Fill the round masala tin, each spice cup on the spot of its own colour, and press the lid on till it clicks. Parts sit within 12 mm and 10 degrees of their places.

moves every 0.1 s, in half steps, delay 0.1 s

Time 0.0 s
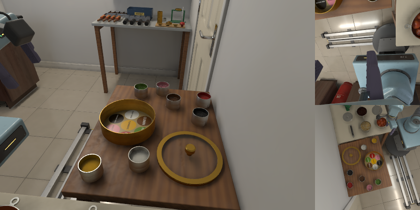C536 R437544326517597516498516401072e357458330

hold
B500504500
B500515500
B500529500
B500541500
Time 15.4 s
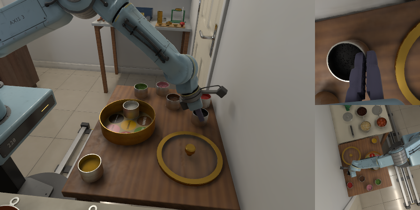C536 R542603378546589498495500400003e450515389

R489422499500498500500
R477414499500494500500e465436489
R445430500500494500500
R415460497500494500500
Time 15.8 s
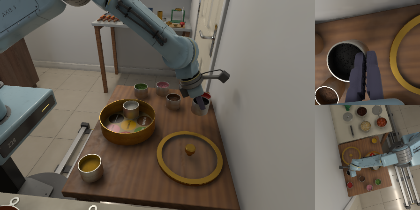C536 R539588378546589499497500400003e444505389

R400484498500494500500
R394496498500494500500
R394504498501494502500
R392504498501494502500
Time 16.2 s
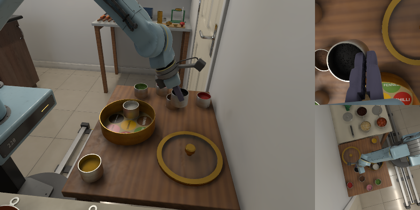C536 R519582377547588501502500400003e431488385

R393504496500494500500
R394504498500494500500
R396504497501496502500
R396504497501494502500
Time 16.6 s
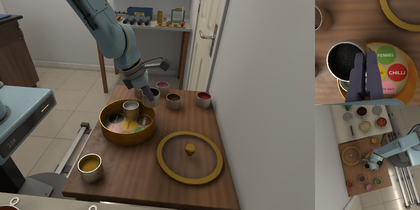C536 R495583376547588503507500400003e419476376

R400510498501494502500
R410516496503494501500
R430518500502496499500
R453514499500496500500e493496473
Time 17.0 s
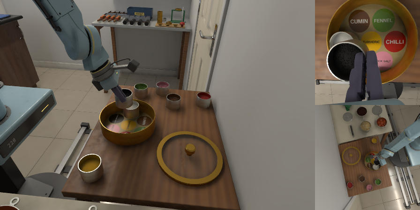C536 R473585376546589505512500401003e410470363

R477508501e497498492
R494502500e499500498
hold
R500500500
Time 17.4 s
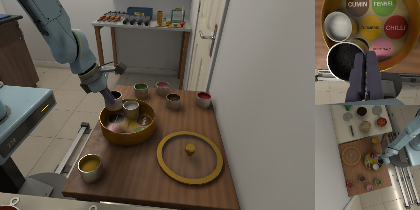C536 R467587376546589506513500401003e409469359

R500502500
R500508500
R501516502
R501522502
R499526503
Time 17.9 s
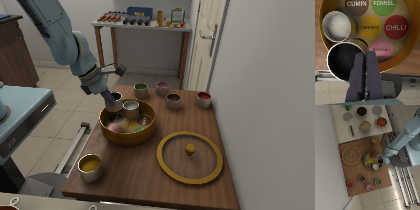C536 R467588376546589506513500401003e411470358

R499534504
R500542506
R502542506
R501536504e535526499
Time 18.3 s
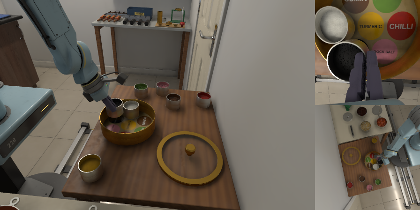C536 R467596377546589506513500401003e419476355

R501524502e524518502
R501512502498500501510e513510500
R499504498498500501508e504504499
Re499500498
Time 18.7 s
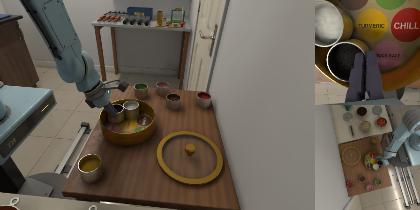C536 R467602377546589506513499401005e425480355

hold
hold
hold
R499476498
R504454501
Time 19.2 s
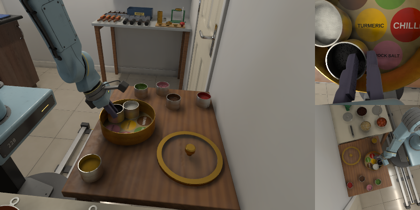C536 R467602377546589505513499401014e425480355

R522448522500494500500
R545458546501490502500
R558474561501488502500
R563490568500486500500
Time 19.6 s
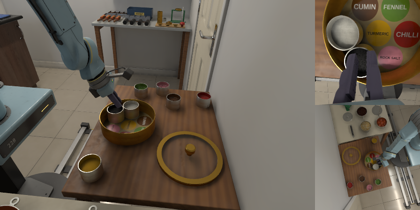C536 R472592382545589507517500401014e417474362

R567502568500486500500
R567504568500486500500
R565504569500486500500
R565504569500486500500
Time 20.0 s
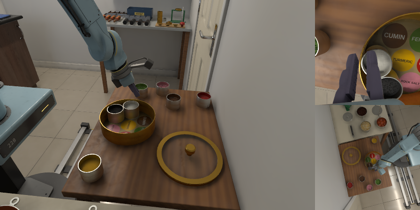C536 R486591397543589512527500404014e422478378

R566504571500486500500
R565504569500486500500e525540557
R565504567500486500500e527542548
R564502565500486500500e528544545
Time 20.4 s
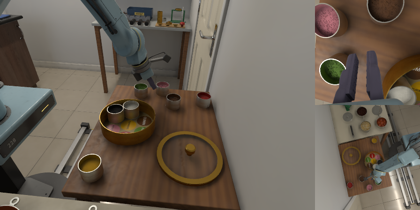C536 R501592412541589517538500407014e427486392

R552502554500488500500e524538534
R539502540500490500500e518530521
R520502521e510518509
hold
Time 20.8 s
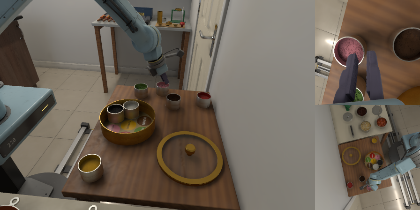C536 R511593423539590520545500411014e432494400

hold
hold
R499522498
R497540499
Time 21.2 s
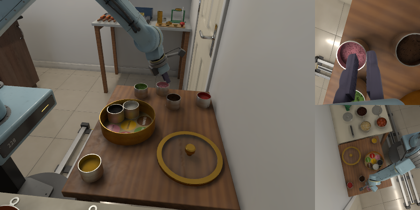C536 R513593425539590521546500411014e432495401

R497544499
R498534501
R497522503
R497510505
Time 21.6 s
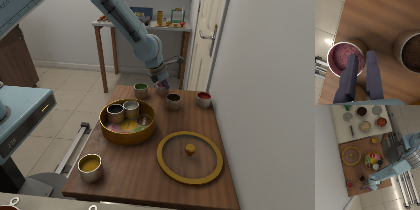C536 R512601425539590521546500411014e436499400

hold
hold
R500500500500500500486
hold
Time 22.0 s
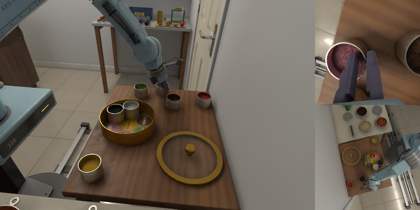C536 R512603425539590521546500411014e436500400

hold
hold
hold
hold
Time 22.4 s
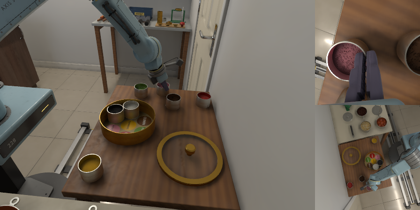C536 R512603425539590521546500411003e436500400

hold
hold
R500474500
R500448500
R496426495500502500500
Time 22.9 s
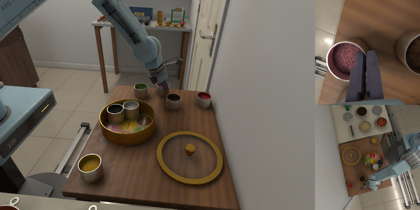C536 R512601425539590521546500411003e435499401

R489420485500504500500
R473432463500506500500
R459458440500506500500
R452482427501506502500
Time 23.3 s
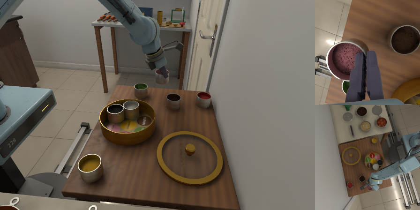C536 R510586423540590520545500411003e426489400

R447494425501506502500
R445500424500506500500
R447502423500506500500
R447502423501506502500
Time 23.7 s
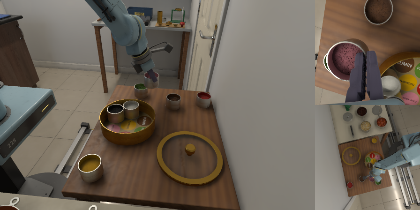C536 R498583405541590518540500408003e421479387

R447502423501506502500
R447502425500506500500
R447504425500506500500
R448504427500506500500
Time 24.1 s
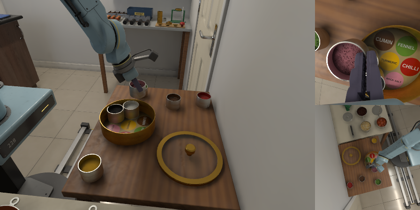C536 R488583390541590516536500407003e416473372

R450502428500504500500
R455506435501504502500
R456512437501506502500
R460514444500506500500
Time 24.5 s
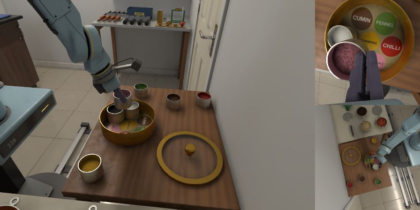C536 R475584372542590514532500405003e410470355

R468514454500504500500
R477512470
R489506487500502500500
R499502496
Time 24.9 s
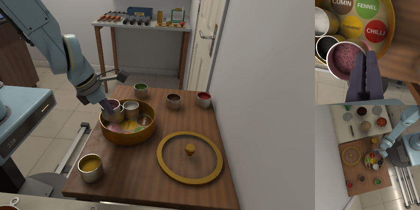C536 R468587362542590513530500404003e407471341

hold
hold
hold
R499506503498500501500
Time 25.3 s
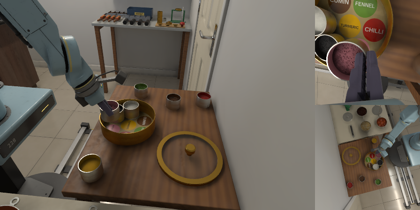C536 R468587362542590513529500404003e407472341

R499516503496500499500e515508501
R498520501e520512489
R497524499e520516478
R496534501e528526470
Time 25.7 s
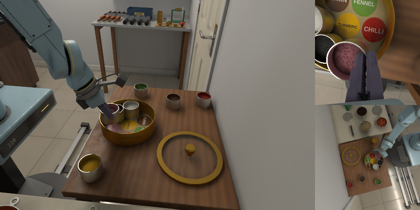C536 R468591362543590511529498404003e410473340

R495542504e535534465
R495540504e533534468
R497536503e529532473
R499524503e520522483
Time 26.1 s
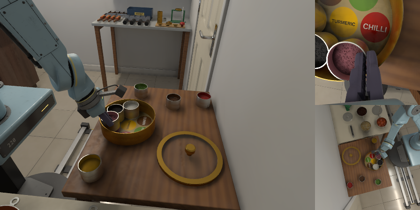C536 R467599363543590511529498404003e417480333

R500512500500500500510e510512492
R499504498500500500508e503504497
R500502500
hold
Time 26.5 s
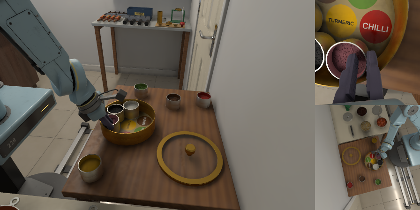C536 R467602363543590511529498404014e420483331

hold
hold
R499476498
R504454501
R527448516
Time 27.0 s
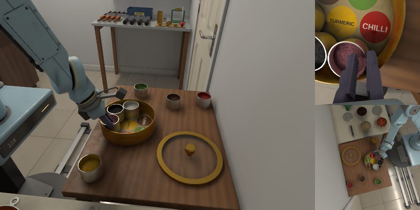C536 R467599363543590511529498404014e418481332

R554458535
R568474545500498500500
R569490549
R573502549
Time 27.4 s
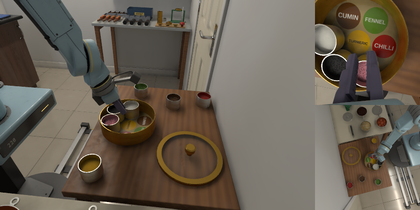C536 R478591370543590511530498405014e416475348

R576504550502500499500
R576502550502498499500
R577504552
R578504556
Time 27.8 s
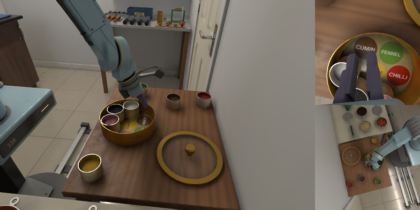C536 R495592381542590513530499405014e425479367

R579504554e532542576
R579504552500498500500e532546563
R577504552
R567502547
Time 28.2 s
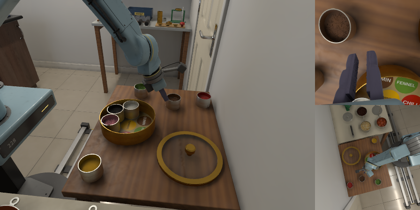C536 R512593393542590513531500405014e432489385

R550502536
R530502520502500499500
hold
hold
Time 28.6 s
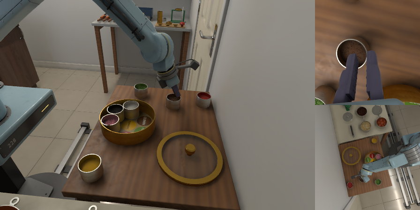C536 R522593400542590514531500405014e437497394

hold
R500520500
R500540500
R502544499
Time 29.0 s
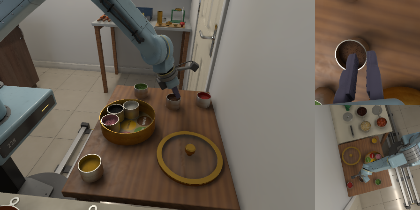C536 R522595400542590514531500405014e437498393

R500532500
R499520503
R497510505
R499504504
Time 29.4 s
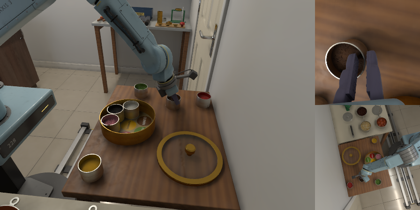C536 R522602400542590514531500405014e441501392

hold
R500500500
R500498500500500500486
hold
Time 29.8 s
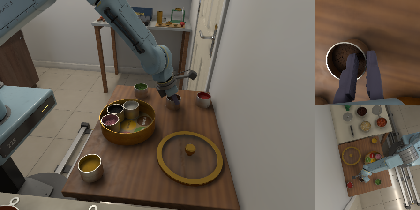C536 R521603401542590514531500405014e441502392

R500500500
hold
hold
hold
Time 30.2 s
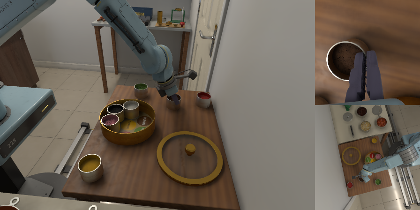C536 R521603401542590514531500405003e441501392

hold
hold
R500474500
R497448499
R492422494500504500500
